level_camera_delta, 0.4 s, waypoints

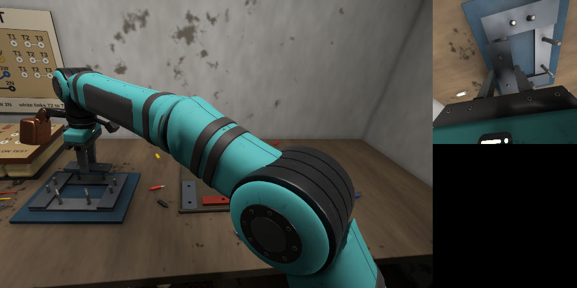R -339 387 534, -6 100 -5, 6 -5 -100, 40. Camera 465, 3 48 87, 100 -7 0

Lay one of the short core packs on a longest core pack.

R499533499505500495490
